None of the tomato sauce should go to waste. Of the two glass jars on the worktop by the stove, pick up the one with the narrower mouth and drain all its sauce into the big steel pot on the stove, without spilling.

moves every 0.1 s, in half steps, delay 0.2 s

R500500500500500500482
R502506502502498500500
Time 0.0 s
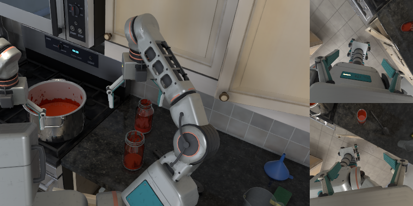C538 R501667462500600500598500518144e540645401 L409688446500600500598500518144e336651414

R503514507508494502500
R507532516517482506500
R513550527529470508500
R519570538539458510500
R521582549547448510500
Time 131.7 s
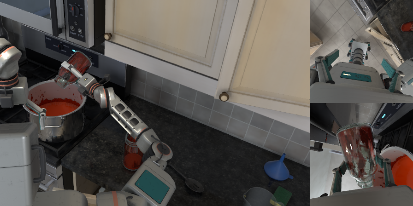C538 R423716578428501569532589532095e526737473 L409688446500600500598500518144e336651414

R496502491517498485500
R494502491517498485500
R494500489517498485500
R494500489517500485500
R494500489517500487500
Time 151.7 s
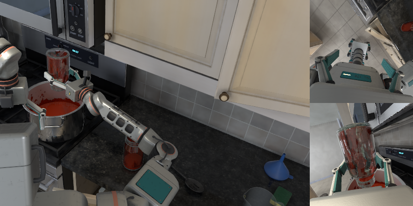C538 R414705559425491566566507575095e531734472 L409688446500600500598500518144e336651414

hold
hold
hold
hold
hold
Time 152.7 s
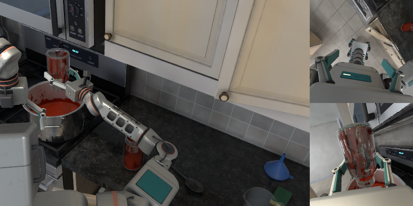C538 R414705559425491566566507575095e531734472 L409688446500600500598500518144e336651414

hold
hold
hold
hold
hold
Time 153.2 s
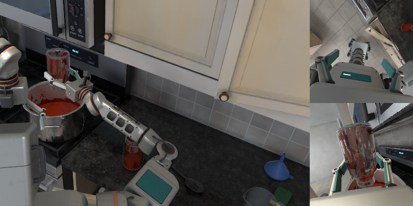C538 R414705559425491566566507575095e531734472 L409688446500600500598500518144e336651414

hold
hold
hold
hold
hold
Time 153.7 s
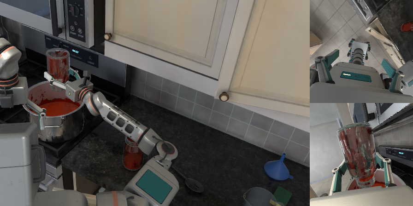C538 R414705559425491566566507575095e531734472 L409688446500600500598500518144e336651414

hold
hold
hold
hold
hold
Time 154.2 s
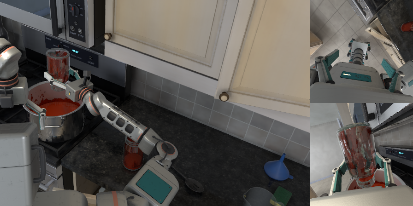C538 R414705559425491566566507575095e531734472 L409688446500600500598500518144e336651414

hold
hold
hold
hold
hold
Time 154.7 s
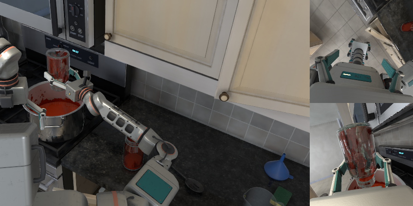C538 R414705559425491566566507575095e531734472 L409688446500600500598500518144e336651414

hold
hold
hold
hold
hold
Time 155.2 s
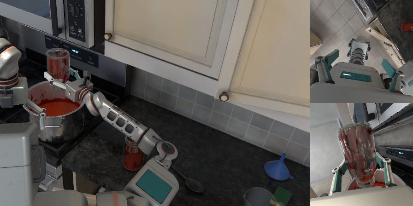C538 R414705559425491566566507575095e531734472 L409688446500600500598500518144e336651414

hold
hold
hold
hold
hold
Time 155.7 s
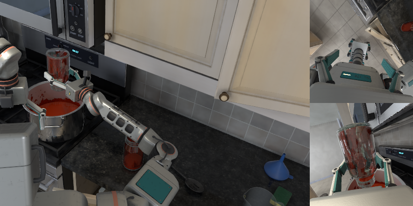C538 R414705559425491566566507575095e531734472 L409688446500600500598500518144e336651414

hold
hold
hold
hold
hold
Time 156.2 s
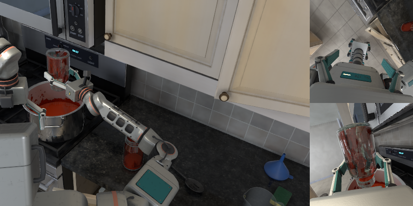C538 R414705559425491566566507575095e531734472 L409688446500600500598500518144e336651414

hold
hold
hold
hold
hold
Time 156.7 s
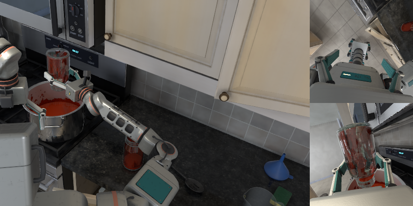C538 R414705559425491566566507575095e531734472 L409688446500600500598500518144e336651414

hold
R498498498505500497500
R496498497507500493500
R491500494515502487500e494508501
R487502493522502480500e491510502
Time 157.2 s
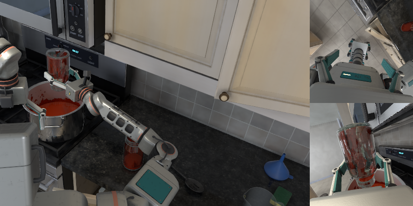C538 R413706559425491566566507575095e531734472 L409688446500600500598500518144e336651414

R482506490530504473500
R480508490535504470500
R480510490537504469500
R482510490535504470500
R486508491527504477500
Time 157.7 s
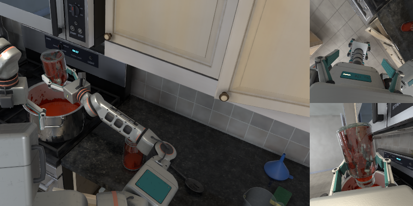C538 R411707558425492566566486574095e529735472 L409688446500600500598500518144e336651414

R489506494518502483500
hold
hold
hold
hold
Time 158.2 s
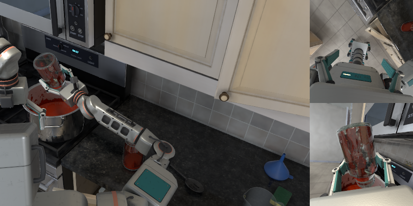C538 R408708556425492566564464568095e528735473 L409688446500600500598500518144e336651414

R500500500
hold
hold
R500498498502500500500
hold
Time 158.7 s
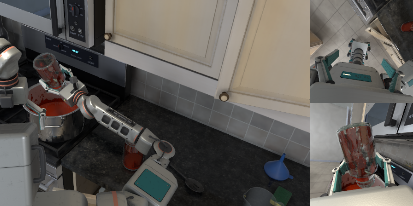C538 R408709556425492566564463568095e528734473 L409688446500600500598500518144e336651414

hold
hold
hold
hold
R500498500
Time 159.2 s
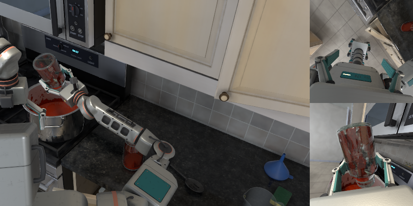C538 R408709556425491566564463567095e528735473 L409688446500600500598500518144e336651414

hold
hold
hold
hold
hold
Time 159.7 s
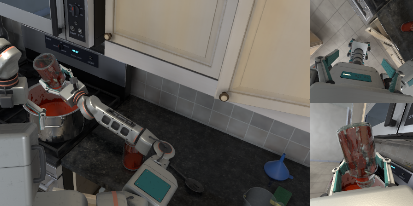C538 R408709556425491566564463567095e528735473 L409688446500600500598500518144e336651414

hold
hold
hold
hold
hold
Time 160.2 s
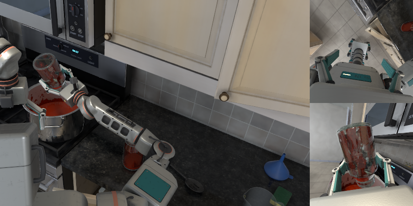C538 R408709556425491566564463567095e528735473 L409688446500600500598500518144e336651414

hold
hold
hold
hold
hold
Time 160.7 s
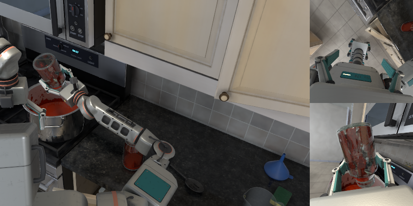C538 R408709556425491566564463567095e528735473 L409688446500600500598500518144e336651414

hold
hold
hold
hold
hold
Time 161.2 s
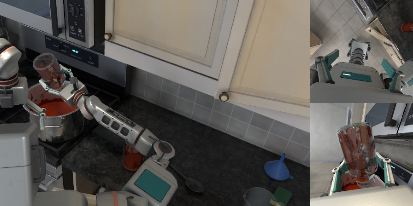C538 R408709556425491566564463567095e528735473 L409688446500600500598500518144e336651414

hold
hold
hold
hold
hold
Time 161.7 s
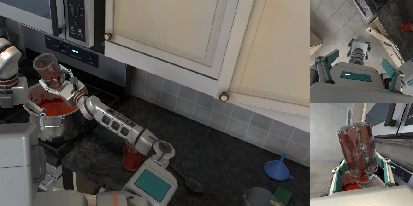C538 R408709556425491566564463567095e528735473 L409688446500600500598500518144e336651414

hold
hold
hold
hold
hold
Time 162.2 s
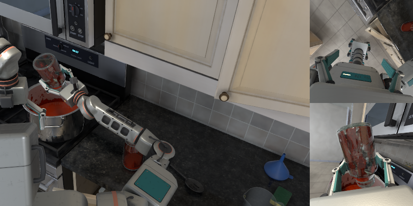C538 R408709556425491566564463567095e528735473 L409688446500600500598500518144e336651414

hold
hold
hold
hold
hold
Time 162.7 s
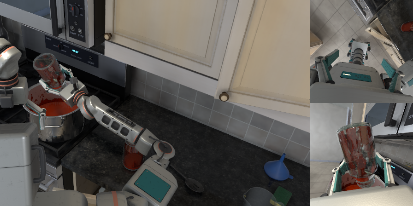C538 R408709556425491566564463567095e528735473 L409688446500600500598500518144e336651414

hold
hold
hold
hold
hold
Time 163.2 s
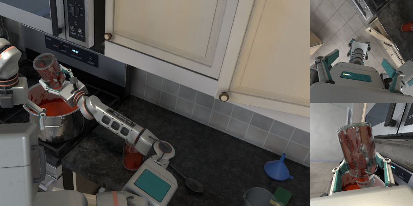C538 R408709556425491566564463567095e528735473 L409688446500600500598500518144e336651414

hold
R502498502495500505500
R505498507488500510500
R511498515476500520500e496512499
R518498524466498528500e496514499
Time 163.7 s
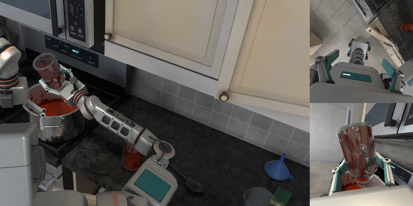C538 R408709556425491566564463568095e528735473 L409688446500600500598500518144e336651414

R523502529458498536500e496516499
R526506534453498540500e496516499
R526508534451498541500
R526510534451498541500
R524516533451498541500
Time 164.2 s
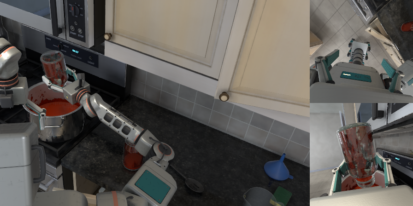C538 R411709561426493567567492573095e528737473 L409688446500600500598500518144e336651414

R526520534451498541500
R524526533451498541500
R524528533451498541500
R520530531451498541500
R520526531451500539500
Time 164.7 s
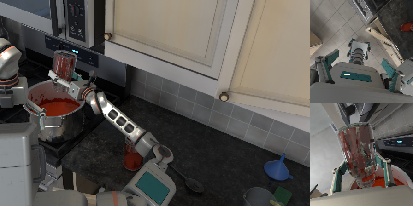C538 R416712568427495568562535570095e527740472 L409688446500600500598500518144e336651414

R520514533451500539500
R520504533451502539500
R518496530451502541500
R517490526451502541500
R516488522451502541500
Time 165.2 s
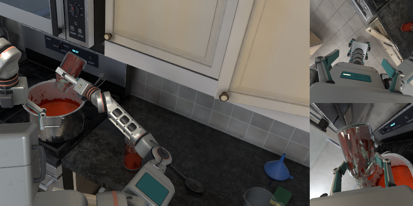C538 R420717574427499569547572551095e526742472 L409688446500600500598500518144e336651414

R515484517453500541500
R512484511453500541500
R513484507452502543500
R514484501452502543500
R515484497452502543500
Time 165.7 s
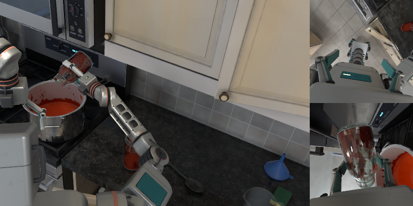C538 R423715578428502569523595522095e523743473 L409688446500600500598500518144e336651414

R514486491452502543500
R515488487452502543500
R514488482452502543500
R516488481452504543500
R517488477454504544500
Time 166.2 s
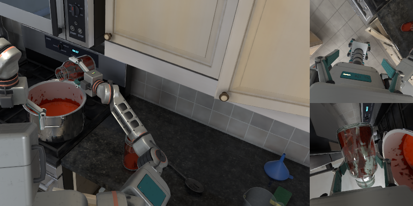C538 R426713578428504569494599488095e522745473 L409688446500600500598500518144e336651414

R517490475454504544500
R518492471454504544500
R521494467452504543500
R521494466452504543500
R522494464452506543500
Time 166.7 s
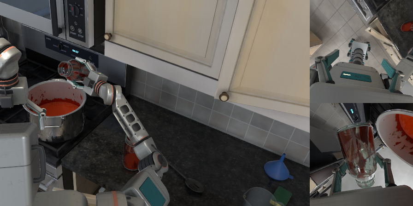C538 R429711574428505569465584458095e523750471 L409688446500600500598500518144e336651414

R524494462452506543500
R524496460452506543500
R528496461454506544500
R530498461454506544500
R540498463454508544500
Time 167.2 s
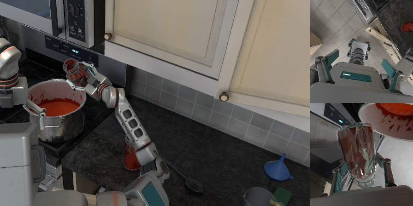C538 R434710566429507570443552437095e525755469 L409688446500600500598500518144e336651414

R552500464455508542500e515536477
R575508472462508537500e529534469
R597518483472506529500e544534462
R620534500482506519500
R635548511
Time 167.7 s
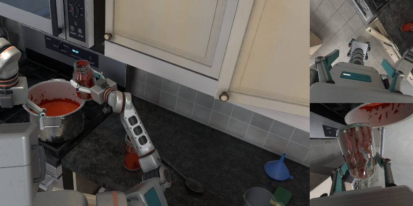C538 R443711559430509571430512430095e528762464 L408688446500600500598500518144e336651414

R638562524497504504500
R636572532
R631580537500504500500
R628588542500504500500e533524458
R621596547500506500500e519524465
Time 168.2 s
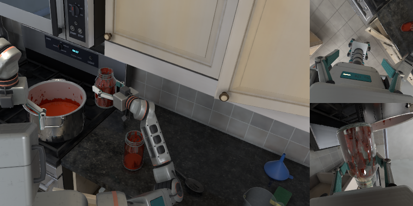C538 R467720561432508572427501431095e541767454 L409688446500600500598500518144e336651414

R614602550e507524475
R608606552e499520484
R603610554500504500500e491516494
R595616554e483512505
R587620554e477506514
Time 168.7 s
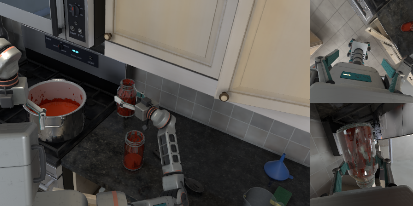C538 R491739571433508574426501433095e545772448 L409688446500600500598500518144e336651415

R577622552e471502521
R564620546e468496526
R546606534
R530584522
R516560513
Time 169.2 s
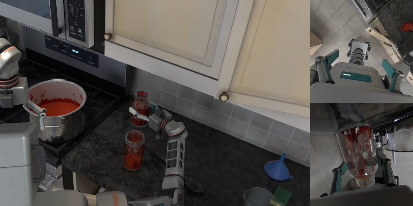C538 R508763581434508574425500433095e540773450 L409688446500600500598500518144e336651414

R509536506
R504518503
hold
hold
hold
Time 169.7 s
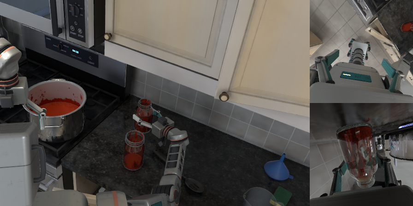C538 R512775585434508575425501434095e537772453 L409688446500600500598500518144e336651414

hold
hold
hold
R500500500500502500531
R500500500498500500500
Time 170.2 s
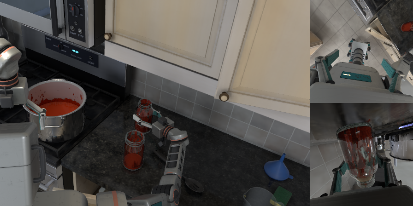C538 R512775585434508575425501434095e537772453 L409688446500600500598500518144e336651414

hold
hold
R500500500500500500500
R500500500
R502496498
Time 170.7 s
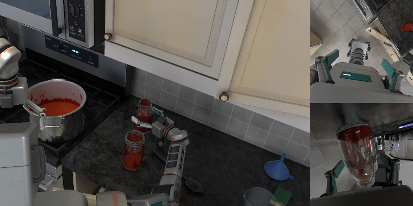C538 R512775585434509575425500434126e537772453 L409688446500600500598500518144e336651414

R504492493
R511482486
R522468474
R537444457
R549424439
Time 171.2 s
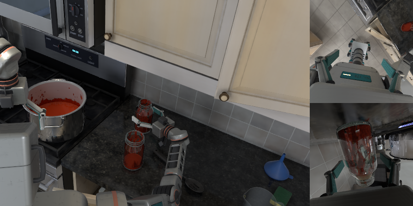C538 R513774584434509575425500434126e538773452 L409688446500600500598500518144e336651414

R553414419
R548414406e575506421
R534428403
R518444410
R508462428
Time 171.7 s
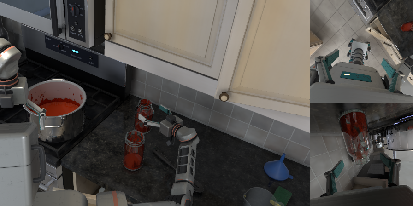C538 R522761572435509575424500435126e551773441 L409688446500600500598500518144e336651415

R502476449
R502486470
hold
hold
hold
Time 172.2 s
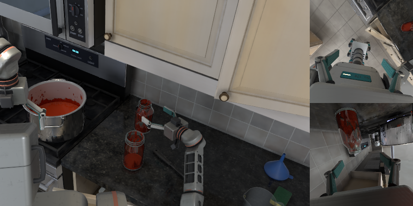C538 R524753558435509575425500434126e559775430 L409688446500600500598500518144e336651414

hold
hold
hold
hold
hold
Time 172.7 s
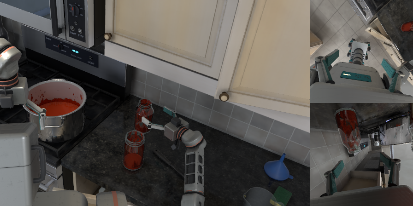C538 R524752558434509575425500434126e559775429 L409688446500600500598500518144e336651414

hold
hold
hold
hold
hold
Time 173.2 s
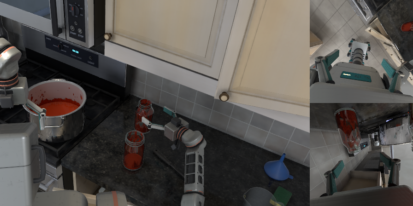C538 R524752558434509575425500434126e559775429 L409688446500600500598500518144e336651414

hold
hold
hold
hold
hold
